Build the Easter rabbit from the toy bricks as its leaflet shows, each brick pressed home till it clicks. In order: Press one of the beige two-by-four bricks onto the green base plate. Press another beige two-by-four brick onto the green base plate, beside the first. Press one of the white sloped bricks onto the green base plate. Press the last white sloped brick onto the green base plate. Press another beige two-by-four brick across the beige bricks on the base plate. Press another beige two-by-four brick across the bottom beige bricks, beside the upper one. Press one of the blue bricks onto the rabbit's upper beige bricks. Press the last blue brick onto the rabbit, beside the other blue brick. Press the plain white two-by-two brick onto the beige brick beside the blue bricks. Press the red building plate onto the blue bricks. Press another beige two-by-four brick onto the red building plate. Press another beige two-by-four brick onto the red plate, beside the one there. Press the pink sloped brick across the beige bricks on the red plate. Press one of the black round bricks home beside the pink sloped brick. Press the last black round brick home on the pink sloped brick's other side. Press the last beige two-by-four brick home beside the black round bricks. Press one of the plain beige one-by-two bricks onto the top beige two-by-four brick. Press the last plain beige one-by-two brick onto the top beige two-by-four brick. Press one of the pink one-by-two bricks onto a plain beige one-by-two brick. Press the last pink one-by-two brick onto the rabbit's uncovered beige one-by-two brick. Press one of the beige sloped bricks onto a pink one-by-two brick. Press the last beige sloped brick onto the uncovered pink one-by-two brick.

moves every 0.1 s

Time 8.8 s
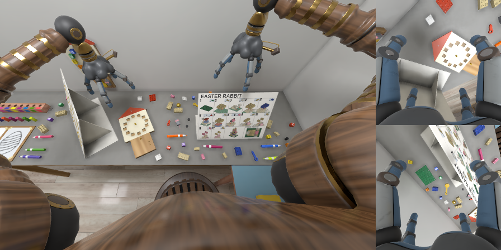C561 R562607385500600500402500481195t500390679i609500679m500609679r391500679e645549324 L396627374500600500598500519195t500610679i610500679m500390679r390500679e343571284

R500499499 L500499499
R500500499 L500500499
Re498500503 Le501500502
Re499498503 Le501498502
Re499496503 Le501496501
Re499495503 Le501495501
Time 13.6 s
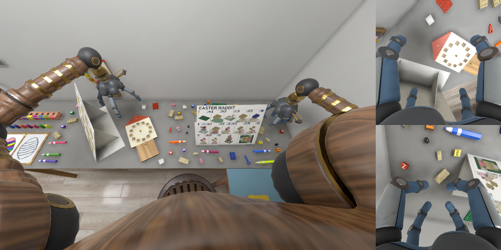C561 R640680361500600500414500552068t500454678i541500677m500541677r459500677e667590262 L395653374500600500598500519195t500610679i610500679m500390679r390500679e344585283

R496526484e497514492
R496522488
R498518492
R499515496
R499508498
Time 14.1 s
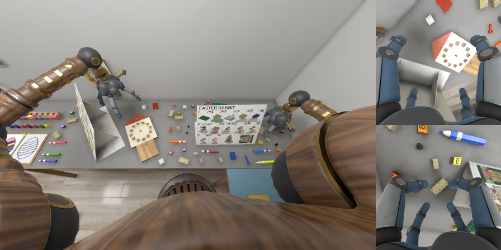C561 R638693356499600500415499552076t500452679i547500679m500547679r453500679e666596258 L395653374500600500598500519195t500610679i610500679m500390679r390500679e344585283

hold
hold
hold
hold
hold
R499498499
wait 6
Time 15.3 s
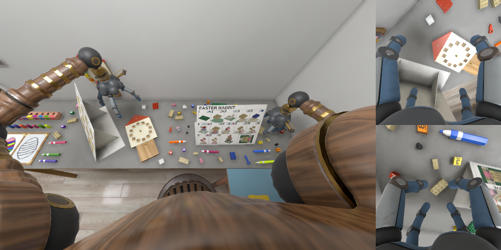C561 R638693356500600500415500552076t500452679i547500679m500547679r453500679e666596258 L395653374500600500598500519195t500610679i610500679m500390679r390500679e344585283

R498505501
R496512503
R496519502500499499500
R498523500
R499521499
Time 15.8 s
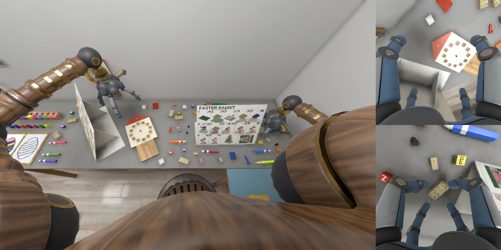C561 R637703357500600500414500551076t500452679i547500679m500547679r453500679e664601260 L395653374500600500598500519195t500610679i610500679m500390679r390500679e344585283

R499517499
R499514499
R499511499
R499505499
hold
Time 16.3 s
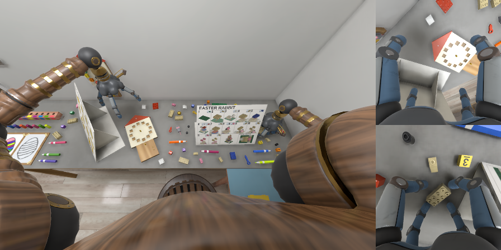C561 R637709357500600500414500551076t500452679i547500679m500547679r453500679e663605261 L395653374500600500598500519195t500610679i610500679m500390679r390500679e344585283

hold
Rt500502500i498500500m500498500r502500500
Rt500508500i492500500m500492500r508500500
Rt500511500i488500500m500488500r512500500
Rt500511500i488500500m500488500r512500500
Rt500511500m500488500r512500500
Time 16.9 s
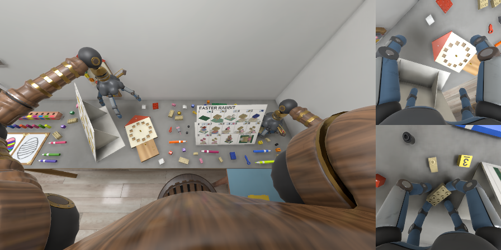C561 R637709357500600500414500551052t500464679i540500680m500536679r460500680e663605261 L395653374500600500598500519195t500610679i610500679m500390679r390500679e344585283

Rt500511500i501500499m500488500r499500499
Rt500512500m500488500
Rt500511500m500488499r499500498
Rt500503497i485500495m500493495r516500495
Rt500510491i470500488m500481487r531500488
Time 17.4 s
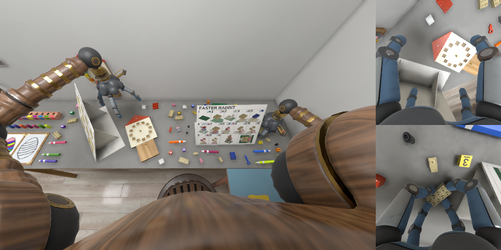C561 R637709357500600500414500551028t500476679i540500679m500524679r461500679e663605261 L395653374500600500598500519195t500610679i610500679m500390679r390500679e344585283

Rt500520484i458500478m500469476r542500478
Rt500522485i457501476m500468477r544501476
Rt500521487
R500501499
R500502499r543500476
Rm500469479
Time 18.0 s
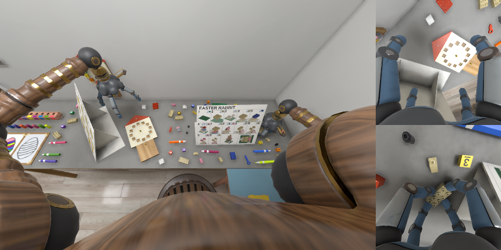C561 R637709357500600500414500551025t500477676i539500678m500522676r463500678e662605261 L395653374500600500598500519195t500610679i610500679m500390679r390500679e344585283

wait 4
R499499499
R499496499
R500490499t500519488i457500476m500470479r544500475
R500485502e503491504
R499486512500501500500e502493514
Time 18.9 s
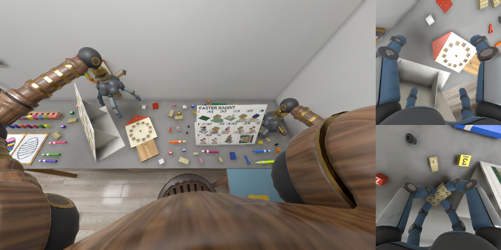C561 R637706357500600500414500552025t500477676i539499678m500522676r463500678e663603261 L395653374500600500598500519195t500610679i610500679m500390679r390500679e344585283

R498492524500503500500e498499526
R496499535500507500500e493507536
R494504542500511500500e489511542
R490508546500514500500e486512546
R487508548501516500500m500471480r544500474e482513548
